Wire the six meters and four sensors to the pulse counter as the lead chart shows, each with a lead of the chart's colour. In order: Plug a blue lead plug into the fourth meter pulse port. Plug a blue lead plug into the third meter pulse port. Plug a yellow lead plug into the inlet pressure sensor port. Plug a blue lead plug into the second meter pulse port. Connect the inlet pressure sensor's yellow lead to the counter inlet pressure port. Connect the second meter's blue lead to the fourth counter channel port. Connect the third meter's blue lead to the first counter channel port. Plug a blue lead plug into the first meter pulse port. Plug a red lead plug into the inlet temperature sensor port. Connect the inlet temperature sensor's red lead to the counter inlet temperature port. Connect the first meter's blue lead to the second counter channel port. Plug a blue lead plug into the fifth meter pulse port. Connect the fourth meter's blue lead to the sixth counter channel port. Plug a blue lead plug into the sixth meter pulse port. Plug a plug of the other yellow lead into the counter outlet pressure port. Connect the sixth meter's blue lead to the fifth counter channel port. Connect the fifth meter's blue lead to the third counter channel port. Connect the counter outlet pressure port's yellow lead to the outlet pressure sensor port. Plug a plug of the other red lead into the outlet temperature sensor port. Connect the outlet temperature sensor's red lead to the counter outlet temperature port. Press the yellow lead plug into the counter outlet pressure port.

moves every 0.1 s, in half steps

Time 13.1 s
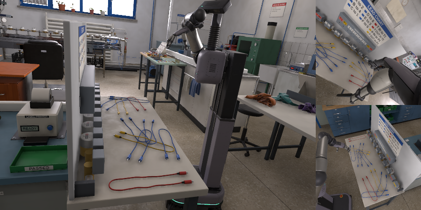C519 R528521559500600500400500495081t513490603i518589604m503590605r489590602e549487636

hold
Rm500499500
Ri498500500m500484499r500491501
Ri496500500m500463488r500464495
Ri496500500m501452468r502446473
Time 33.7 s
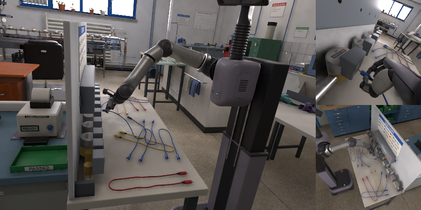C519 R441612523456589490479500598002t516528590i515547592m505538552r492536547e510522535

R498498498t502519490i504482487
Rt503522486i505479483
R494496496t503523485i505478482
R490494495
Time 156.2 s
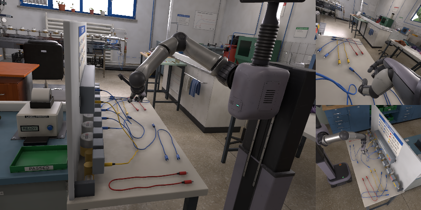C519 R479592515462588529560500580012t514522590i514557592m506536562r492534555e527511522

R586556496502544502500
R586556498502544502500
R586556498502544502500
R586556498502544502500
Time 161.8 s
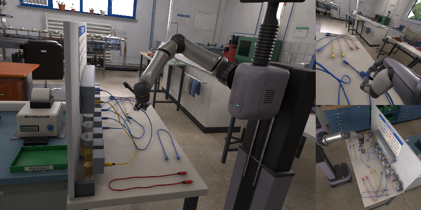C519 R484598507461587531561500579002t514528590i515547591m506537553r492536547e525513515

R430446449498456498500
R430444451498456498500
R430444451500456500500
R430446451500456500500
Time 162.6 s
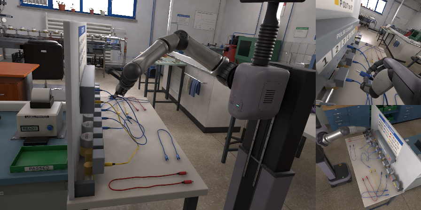C519 R456578488453588504508500600002t514528590i515547591m506537553r492536547e526509508

R456494475500460500500
R467514484500464500500
R479520491500476500500
R490518495
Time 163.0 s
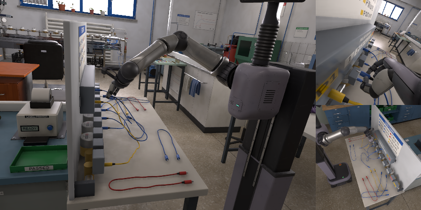C519 R449579484454589494486500599002t514528590i515547591m506537553r492536547e525511508

hold
R500504496
hold
hold
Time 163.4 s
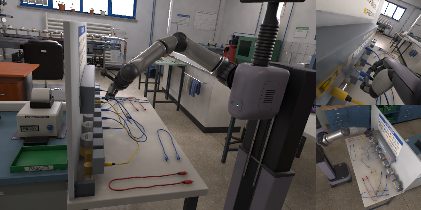C519 R449581484454588493484500599002t514528590i515547591m506537553r492536547e524511508

hold
R494498496500498498500
R488496495500498496500
R483498493500498496500
R483498493
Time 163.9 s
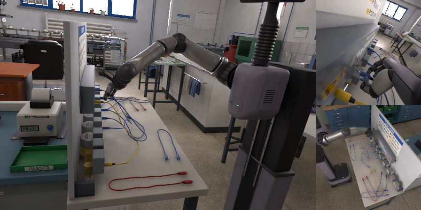C519 R447581483456589492483500599002t514528590i515547591m506537553r492536547e524513507

R483498493
R483498493
R490498495
hold
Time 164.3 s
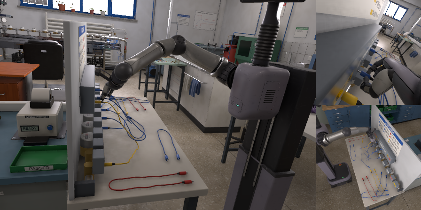C519 R444581482456590492483500599002t514528590i515547591m506537553r492536547e523515505

hold
hold
R494498494t503519489i504482487
R491498493t504522486i505479484
R487498491t504523485i505479483
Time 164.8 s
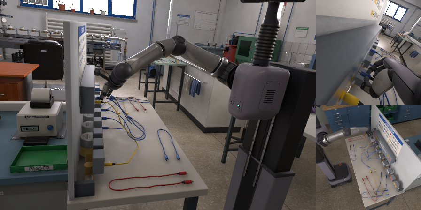C519 R443581482456589492483500599001t513529590i515547592m506537553r492536547e523515504

R485500491t505523485i506478482
R483498489
R481498489
R481500489
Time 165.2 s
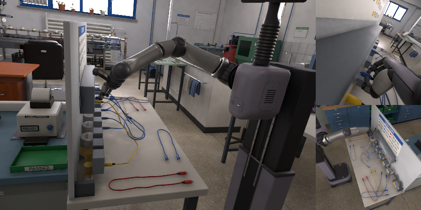C519 R442581482456590492484500599001t512529590i515548592m506537553r492536547e522517503

R481500489
hold
hold
R496500494
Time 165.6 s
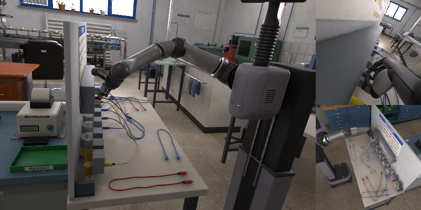C519 R441581482456589492483500599000t512529590i515548592m506537553r492536547e522518502

R502500498
R506500502
R508498501
R508498501
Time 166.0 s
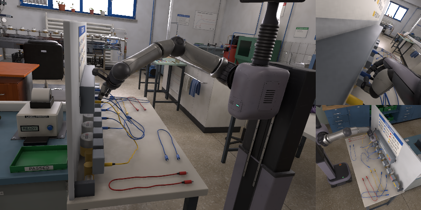C519 R441581482456589492483500599001t513529590i515547592m506537553r492536547e522516503

hold
R506498500t504523484
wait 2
R504498500t502513493i503487492
Rt501500500i500499500
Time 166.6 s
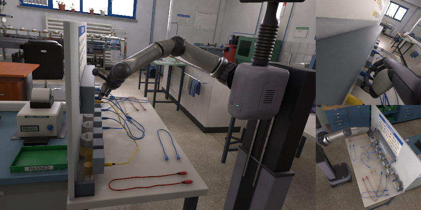C519 R441581482456589492483500599001t514529590i515547592m506537553r492536547e522516504

R504496500t500498500i500501500
Rt500497500i500503500
R506490500t500497499i500504499
R510480501t500493499i499509499m500499502r500499502
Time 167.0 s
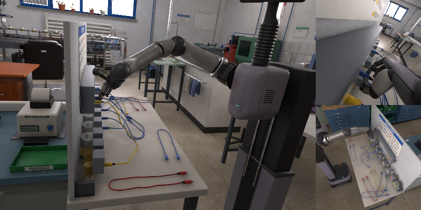C519 R442580482456590492483500599007t514525590i515551592m506537553r492536547e522516504

R518460505t500495500m500500505r500499504
R526446506t500498501i499505500m500500506r500498505
R526448504m500500505r500499505
R520462503m499500505r500499504
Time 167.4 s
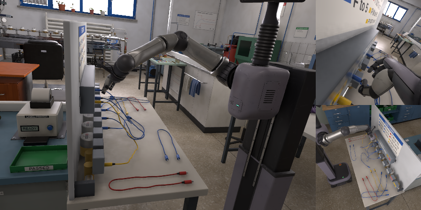C519 R446572483456589492483500599013t514522591i514557592m506537559r492534553e525510507

R512480501r500500503
hold
Rm500500501
hold
hold
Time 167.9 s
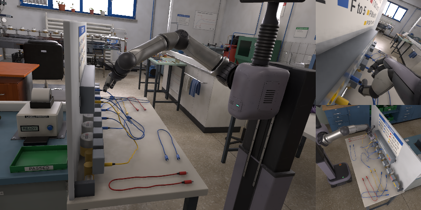C519 R446571483456589492483500599013t514522591i514557592m505537562r492534555e526509508

B499504500
R502498498 B496515499
B492529498
B489541498
